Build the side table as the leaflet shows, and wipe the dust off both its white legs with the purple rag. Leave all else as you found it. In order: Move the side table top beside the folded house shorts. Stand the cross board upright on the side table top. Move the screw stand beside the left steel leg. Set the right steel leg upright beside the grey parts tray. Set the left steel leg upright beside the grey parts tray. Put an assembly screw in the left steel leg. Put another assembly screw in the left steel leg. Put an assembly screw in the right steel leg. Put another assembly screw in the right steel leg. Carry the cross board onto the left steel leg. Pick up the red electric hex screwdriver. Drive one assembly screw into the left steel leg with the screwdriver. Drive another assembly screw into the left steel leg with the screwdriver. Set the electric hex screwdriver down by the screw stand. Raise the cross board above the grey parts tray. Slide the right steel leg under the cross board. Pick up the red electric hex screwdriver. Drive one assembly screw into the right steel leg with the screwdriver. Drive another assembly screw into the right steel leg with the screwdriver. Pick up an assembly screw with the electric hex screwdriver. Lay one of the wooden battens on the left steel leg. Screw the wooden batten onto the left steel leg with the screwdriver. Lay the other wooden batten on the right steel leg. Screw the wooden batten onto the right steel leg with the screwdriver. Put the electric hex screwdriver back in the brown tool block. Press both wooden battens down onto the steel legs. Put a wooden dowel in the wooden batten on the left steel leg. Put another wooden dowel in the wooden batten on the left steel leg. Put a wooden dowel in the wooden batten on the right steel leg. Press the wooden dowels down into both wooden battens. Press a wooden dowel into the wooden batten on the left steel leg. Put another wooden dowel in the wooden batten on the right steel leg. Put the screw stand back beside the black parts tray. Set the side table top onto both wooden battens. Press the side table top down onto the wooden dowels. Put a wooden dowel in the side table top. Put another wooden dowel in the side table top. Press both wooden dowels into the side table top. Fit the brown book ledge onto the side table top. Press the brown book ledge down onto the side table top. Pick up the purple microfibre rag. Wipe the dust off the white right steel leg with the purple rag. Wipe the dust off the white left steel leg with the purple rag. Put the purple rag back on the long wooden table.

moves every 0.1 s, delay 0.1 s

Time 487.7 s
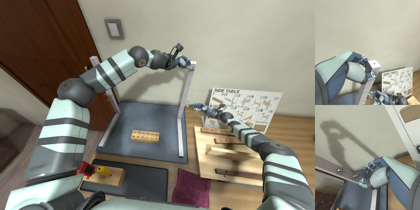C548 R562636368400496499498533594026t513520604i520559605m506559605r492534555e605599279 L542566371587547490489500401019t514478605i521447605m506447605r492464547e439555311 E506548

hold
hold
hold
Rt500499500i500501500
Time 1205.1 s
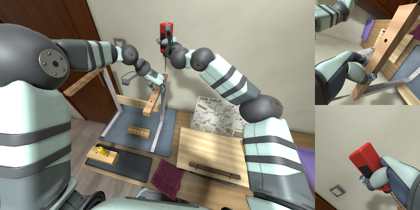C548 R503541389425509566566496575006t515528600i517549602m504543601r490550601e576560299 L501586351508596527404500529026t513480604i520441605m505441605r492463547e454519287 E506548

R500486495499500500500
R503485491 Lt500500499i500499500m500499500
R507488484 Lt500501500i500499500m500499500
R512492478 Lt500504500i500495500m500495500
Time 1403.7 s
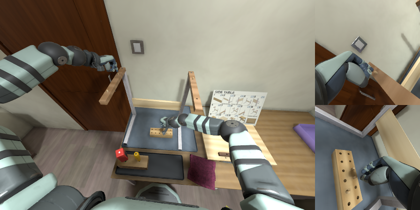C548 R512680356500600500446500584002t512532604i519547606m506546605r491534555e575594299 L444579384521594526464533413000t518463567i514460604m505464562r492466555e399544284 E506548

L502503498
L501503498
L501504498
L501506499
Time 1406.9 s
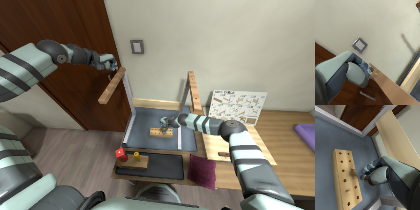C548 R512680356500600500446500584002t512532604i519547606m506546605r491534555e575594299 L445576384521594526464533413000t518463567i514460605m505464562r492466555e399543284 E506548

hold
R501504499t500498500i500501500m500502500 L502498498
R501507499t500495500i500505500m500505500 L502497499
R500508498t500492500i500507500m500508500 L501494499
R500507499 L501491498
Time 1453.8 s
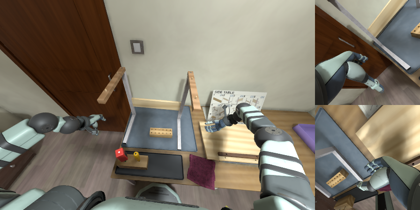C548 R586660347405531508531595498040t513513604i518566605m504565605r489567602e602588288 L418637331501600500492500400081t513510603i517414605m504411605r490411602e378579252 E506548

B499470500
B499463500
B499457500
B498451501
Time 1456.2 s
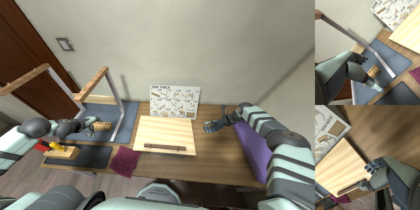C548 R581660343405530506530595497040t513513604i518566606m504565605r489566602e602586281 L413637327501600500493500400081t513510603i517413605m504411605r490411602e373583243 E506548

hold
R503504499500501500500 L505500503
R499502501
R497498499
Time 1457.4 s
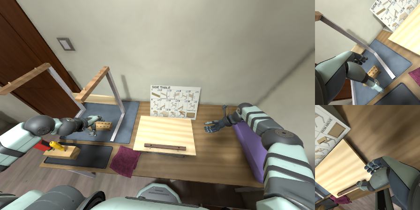C548 R582661345405530507530595497040t513513604i518566606m504565605r489566602e600587283 L415637328500600500492500400081t513510603i517413605m504411605r490411602e372582246 E506548

R496520493e490525507 L498522498e501509514
R496526495e487529509 L497525499e501509514
R496526495e488529509 L497526499e501508514
R496522494e490528507 L498524499e501509514
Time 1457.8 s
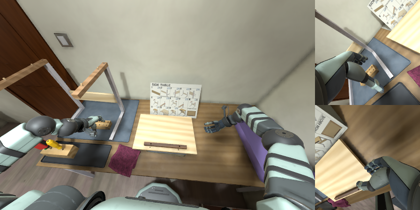C548 R583662345405530507530595497040t513513604i518566606m504565605r489566602e599588284 L415638328500600500492500400081t513510603i517413605m504411605r490411602e372583246 E506548

R496520494e491527507 L499522498e501510514
R496522494e490527507 L498521498e501511514
R496521494e490526507 L498521498e501510514
R496520494e490526507 L497520499e501508513
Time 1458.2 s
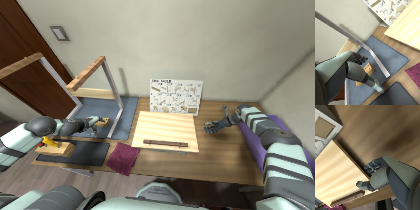C548 R583662345405530507530595497040t513513604i518566606m504565605r489566602e599588284 L415638328500600500492500400081t513510603i517413605m504411605r490411602e372583247 E506548

R496516495e492523506 L498517498e501507514
R496509495e494517505 L498510498e501503514
Re492509505
hold
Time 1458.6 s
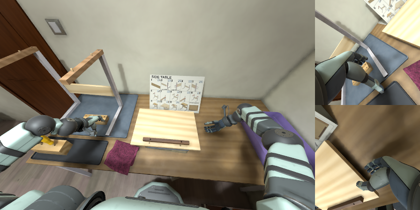C548 R583660345405530507530595497040t513513604i518566606m504565605r489566602e600586283 L415636328500600500492500400081t513510603i517413605m504411605r490411602e372581247 E506548

hold
L498502499
hold
L496502501
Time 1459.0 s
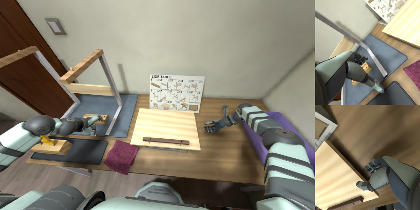C548 R583661345405530507530595497040t513513604i518566606m504565605r489566602e600586284 L415636328500600500492500400081t513510603i517413605m504411605r490411602e372581247 E506548

L493503504
L485507513
L474513526
L464518536
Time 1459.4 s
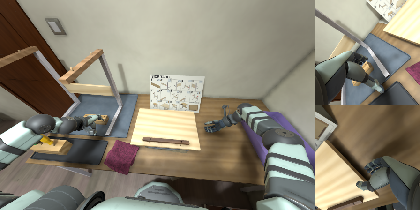C548 R583661345405530507530596497040t513513604i518566606m504565605r489566602e600586284 L411638333500600500492500400081t513510603i517413605m504411605r490411602e372579250 E506548

L459519541
L458520543
R496500494 L458520544
L459519542
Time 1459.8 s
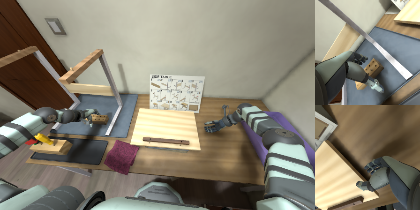C548 R583661345405530507530595497040t513513604i518566606m504565605r489566602e600586283 L394647352501600499492499400081t513510603i517413605m504411605r490411602e376572264 E506548

L462517539
L470514530
L482509518501500500500
L492505508
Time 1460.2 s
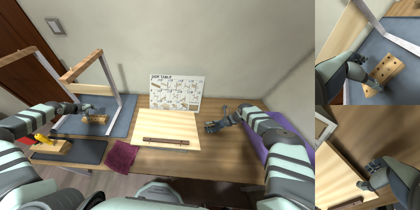C548 R583661344405530507530595497040t513513604i518566606m504565605r489566602e600586283 L380654367501600499492499400081t513510603i517413605m504411605r490411602e384572279 E506548

hold
hold
hold
L498501499
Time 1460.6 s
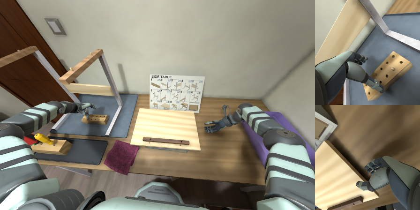C548 R583661345405530507530595497040t513513604i518566606m504565605r489566602e601586283 L379654368501600500492500400081t513510603i517413605m504411605r490411602e385573280 E506548

hold
hold
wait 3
L498501498
hold
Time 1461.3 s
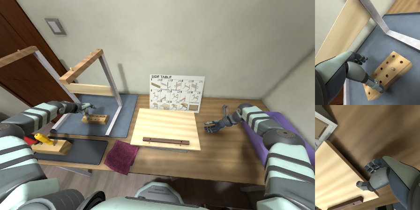C548 R583661345405530507530595497040t513513604i518566606m504565605r489566602e600586283 L378654368501600500492500400081t513510603i517413605m504411605r490411602e385573280 E506548

hold
hold
L499503499
L499507498
L499513498500501501500
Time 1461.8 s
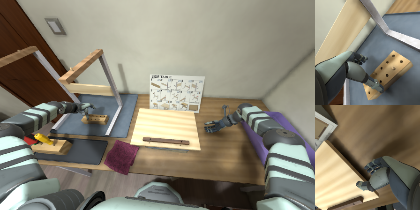C548 R583661345405530507530595497040t513513604i518566606m504565605r489566602e600586283 L378655368500600500492500400081t513510603i517413605m504411605r490411602e385574281 E506548

L498519498
L498523498
L499525498
L499523498
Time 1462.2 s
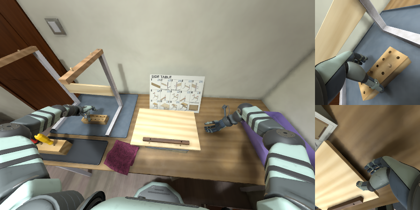C548 R583661345405530507530595497040t513513604i518566606m504565605r489566602e600586283 L378663368500600500491500400081t513510603i517413605m504411605r490411602e387579283 E506548

L499521499
L499518499
L499516498
L499511498
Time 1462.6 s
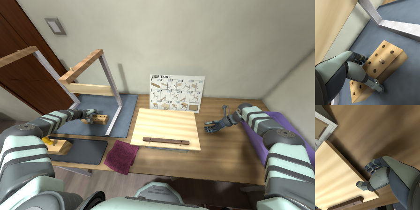C548 R583661345405530507530595497040t513513604i518566606m504565605r489566602e600586283 L378672367500600500491500400081t513510603i517413605m504411605r490411602e389584285 E506548

L500506499
L499503499
hold
hold
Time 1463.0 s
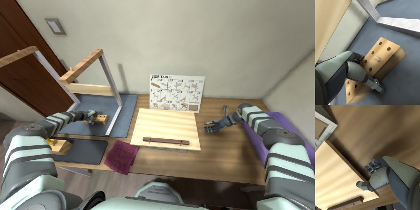C548 R583661345405530507530595497040t513513604i518566606m504565605r489566602e600586283 L378674367500600500491500400081t513510603i517413605m504411605r490411602e390585286 E506548

hold
Lt500496501i500503500m500504500r500503500
Lt500494501i500504500m500506500r500504500
Lt500500501i500503500r500504500
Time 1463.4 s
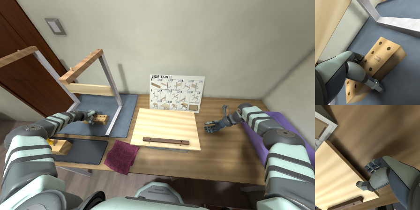C548 R583661345405530507530595497040t513513604i518566606m504565605r489566602e600586283 L378674368500600500491500400081t513509603i517414605m504412605r490412602e390585286 E506548

Li500496499m500506500r500504500
Lm500505500r500504500
Lm500505500r500504500
Lm500505500r500504500
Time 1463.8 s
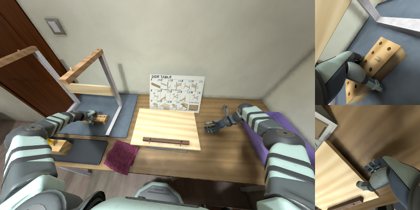C548 R583661345405530507530595497040t513513604i518566606m504565605r489567602e600586283 L378674368500600500491500400078t513508604i517414605m504421605r490418602e390585286 E506548

L499500499m500505500r500504500
Lm500505500r500504500
Lm500505500r500504500
Lm500505500r500504500
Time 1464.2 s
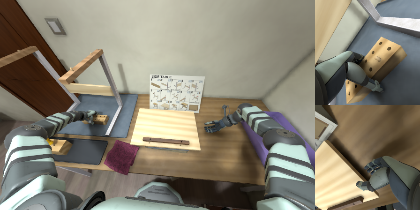C548 R583661345405530507530595497040t513513604i518566606m504565605r489566602e600586283 L378674368500600500491500400076t513509604i517413605m504427605r490423602e390585286 E506548

Lt500488502i500504501m500502500r500501500
Lt501466502i500517503m500508499
Lt503447494i499529502m500513497
Lt503448488i499529500m500518496
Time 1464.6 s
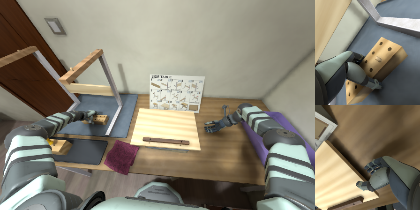C548 R583661345405530507530595497040t513513604i518566606m504565605r489566602e600586283 L378674368500600500491500400057t513495606i517423607m504427605r490425602e389585286 E506548

Lt503452486i500526499m500523494r500501500
Lr500502500
hold
hold
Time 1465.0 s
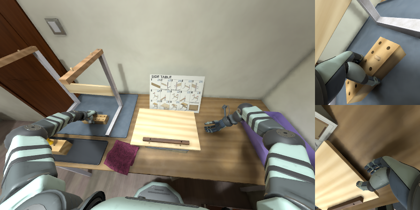C548 R583661345405530507530595497040t513513604i518566606m504565605r489566602e600586283 L378674368500600500491500400054t513493606i517426607m503428605r490426602e390585286 E506548

hold
L499497498
L499492497
L499482492
L500473484
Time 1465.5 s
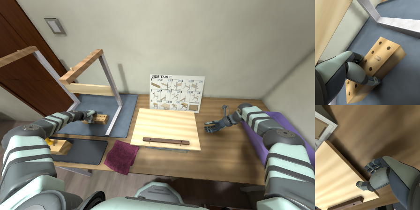C548 R583661344405530507530595497040t513513604i518566606m504565605r489566602e601586283 L378673367500600500491500400054t513494606i517426607m503428605r490426602e389584285 E506548

L501473473t502452485m501523494
L502480464
L503489459
L504496457500501499500i499523498r500508499
